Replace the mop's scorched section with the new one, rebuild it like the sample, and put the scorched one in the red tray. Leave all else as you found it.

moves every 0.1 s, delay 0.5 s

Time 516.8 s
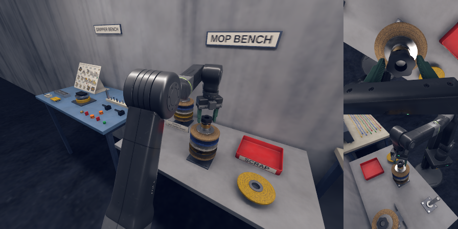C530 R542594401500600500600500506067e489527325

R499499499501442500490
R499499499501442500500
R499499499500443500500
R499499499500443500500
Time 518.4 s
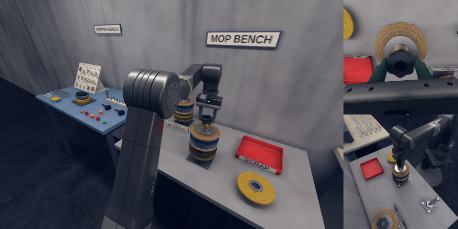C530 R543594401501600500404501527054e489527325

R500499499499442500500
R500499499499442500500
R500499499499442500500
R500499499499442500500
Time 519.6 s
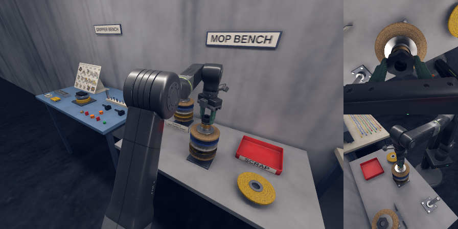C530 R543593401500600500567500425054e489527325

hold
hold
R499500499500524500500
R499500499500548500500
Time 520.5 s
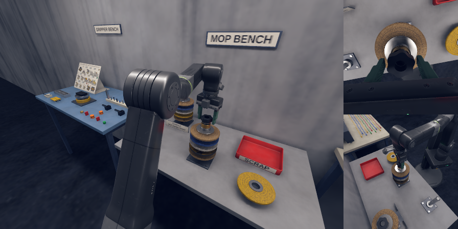C530 R542593401500600500561500421067e489527325

R499499499500558499500
R499499499500558500500
R500500499500557500500
R499500499500557500500
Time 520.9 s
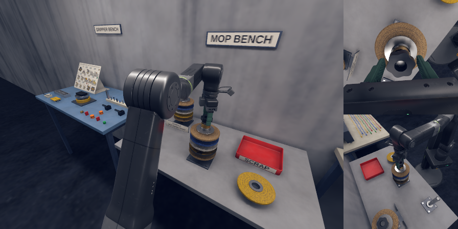C530 R543593401500600500479500402067e489527326

R499499499500558500500
R499499499500558500500
R500499499500557500500
R500499499500557500500
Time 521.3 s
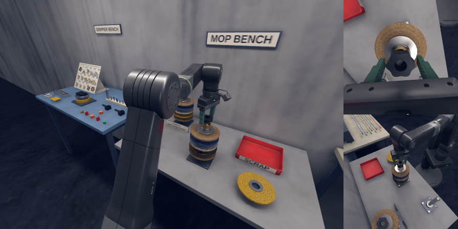C530 R543593401500600500417500444067e489527325

R499499499500558500500
R499500499501558500500
R499500499501557499500
R500499499500557500500
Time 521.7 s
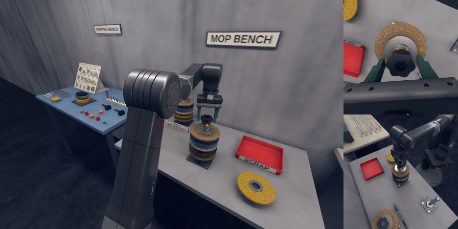C530 R543593401500600500404500527067e489527325

R499499499500558500500
R500499499500558500500
R499499499500558500500
R499499499500558500500
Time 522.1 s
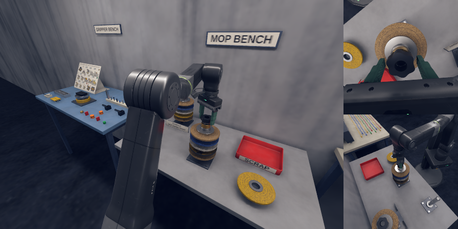C530 R543593401500600500458500591067e489527325

R499499499500557500500
R499499499500557500500
R500500499500555500460
R500500499500542499460
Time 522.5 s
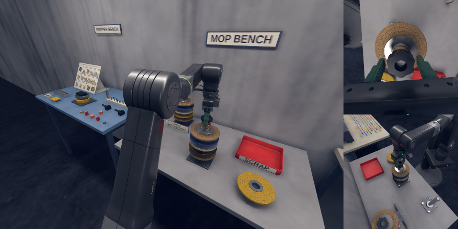C530 R543593401500600500552500585067e489527325

R500499499500523499460
R499499499501489500500
R500499499501459500460
R499499499500445500490
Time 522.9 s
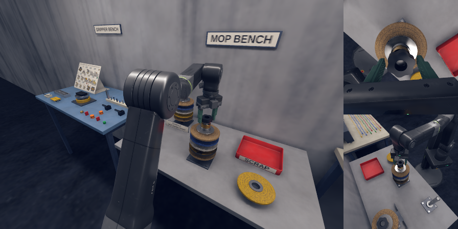C530 R542593401500600500597500526067e489527325

R499499499500442500490
R499499499500442500490
R499499499500442500500
R499499499500442500500
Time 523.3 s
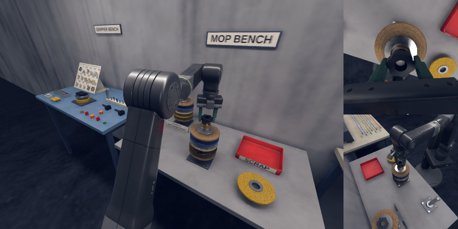C530 R543593401500600500600500505054e489527325

R499499499500442500500
R499499499500443500500
R499499499500443500500
R499499499500442500500
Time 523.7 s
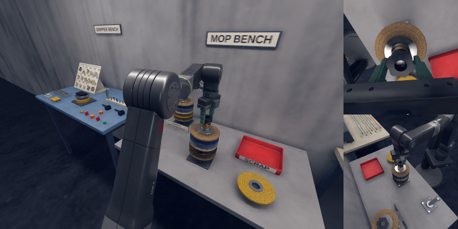C530 R543593401500600500569500572054e489527325

R499499499500442500500
R499499499500442500500
R499499499500442500500
R499499499500443500500
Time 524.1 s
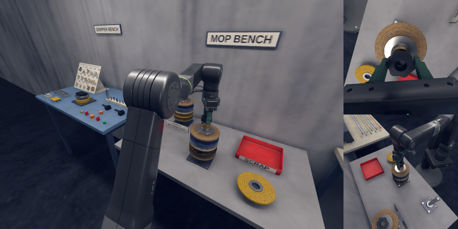C530 R543593401500600500479500598054e489527325

R499499499500443500500
R499499498500442500500
R500499498500442500500
R500499499500442500500
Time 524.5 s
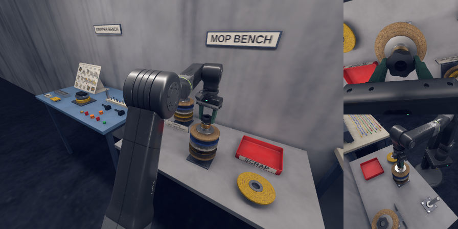C530 R542593401500600500417500556054e489527325

R500499499500443500500
R500499499500443500500
R500499499500442500500
R500499499500442500500
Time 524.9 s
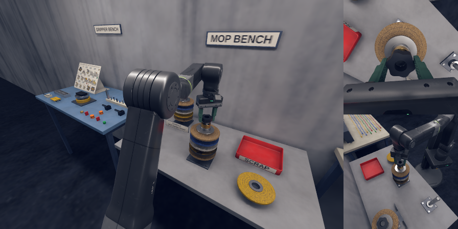C530 R542593401500600500404500473054e489527325

R500499499500442500500
R500499499500442500500
R500499499500445500513
R500499499500458500500
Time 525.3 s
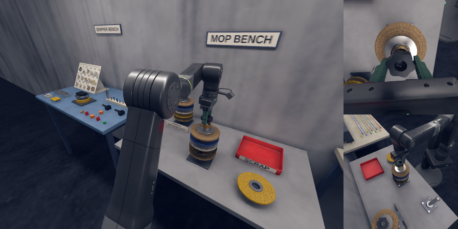C530 R543593401500600500459500409054e489527325

R500499499500473500500
R499499499500487500500
R499499499
hold
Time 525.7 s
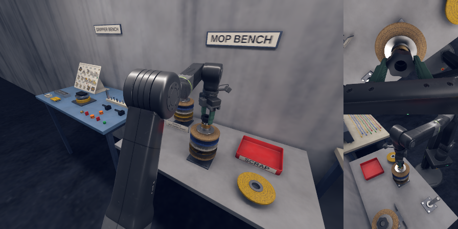C530 R543593401500600500543500410054e489527325

R499499499500500500500
hold
hold
hold
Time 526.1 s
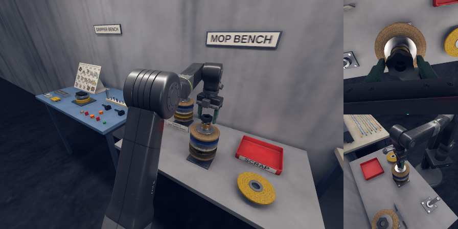C530 R543593401500600500579500438067e489527325

R500499499500522500500
R500499499500545500500
R500500499500553500500
R499500499500552500500
R499499499500552500500
R499499499500553499500
R500499499500553499500
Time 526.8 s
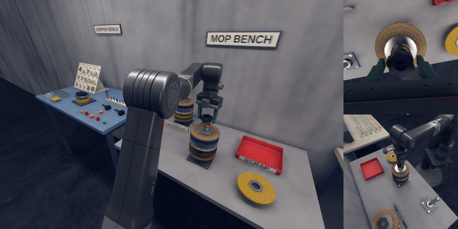C530 R543592401500600500570500429067e489527325

R499499499500553500500
R499499499500553500500
R499499499500553500500
R500500499500553500500
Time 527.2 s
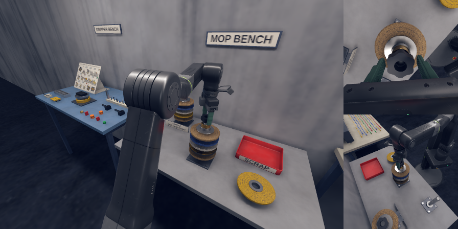C530 R543592401500600500488500401067e489527325

R500499499500553500500
R499499499500553500500
R499499499500553500500
R499500499500552500500
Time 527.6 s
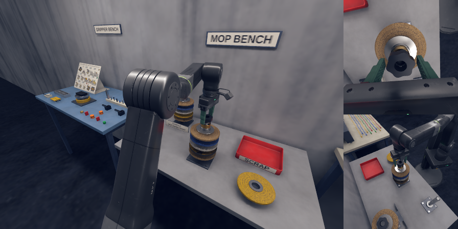C530 R542592401500600500420500439067e489527325

R500500499500552500500
R500499499500553500500
R499499499500551500460
R499499500500539500460
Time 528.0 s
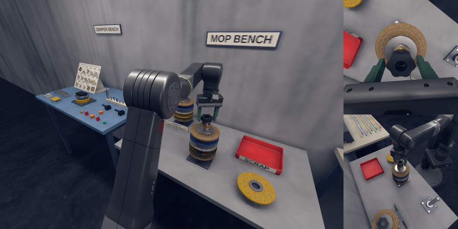C530 R543592401500600500400500505067e489527325

R499499500500522499460
R500499499500491500500
R499499499500462500490
R499499499501449500490
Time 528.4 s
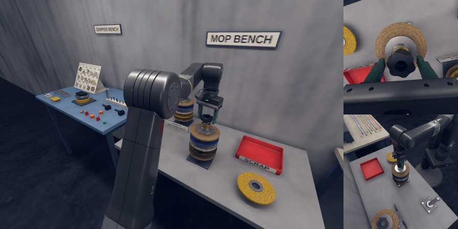C530 R543593401500600500441500581067e489527325

R499499499501447500490
R499499499500447500500
R499499499500447500500
R499499499500447500500
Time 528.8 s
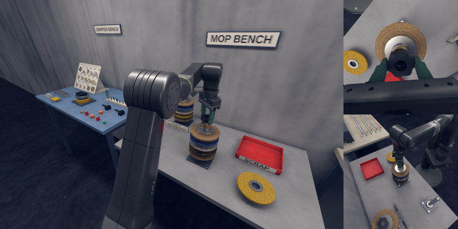C530 R543592401500600500458500591054e489527326

R499499499500447500500
R500499499500447500500
R500499499500447500500
R500499499500447500500
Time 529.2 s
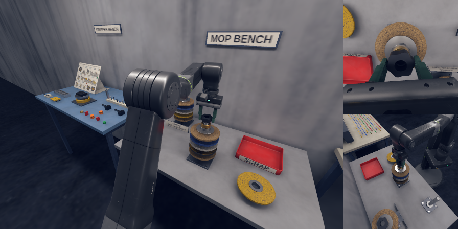C530 R543592401500600500403500525054e489527325

R500499499500447500500
R500499499500448500500
R500499499500448500500
R500499499500447500500
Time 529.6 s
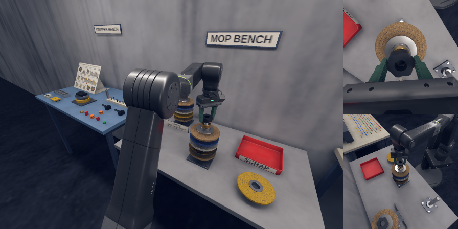C530 R543592401501600500410500457054e489527325

R500499499500447500500
R499499499500447500500
R499499499500449500500
R499497499500460500500
